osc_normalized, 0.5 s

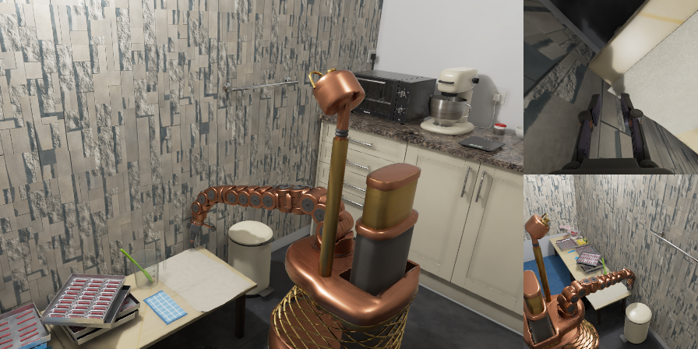R 804 187 30, 15 19 -97, -74 67 1, 33. Camera -800 1290 1196, 66 -66 -37, -69 -72 5

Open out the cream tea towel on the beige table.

[-0.014, 0.003, -0.081, 0.000, 0.008, 0.004, 0.32]
